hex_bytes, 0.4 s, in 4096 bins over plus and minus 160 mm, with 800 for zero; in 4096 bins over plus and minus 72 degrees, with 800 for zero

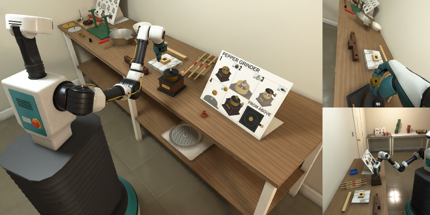R -67 707 1279, 1 100 0, 5 0 100, 22, tips 15 29 124, 24 65 125, 6 66 125, -10 43 56, -22 42 51. Base. Camera 909, -5 65 76, 100 7 0

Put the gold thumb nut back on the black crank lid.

56A6AC7FF7F7803649EED80080D7FA8008008008017F47FA800800800800800800800800800
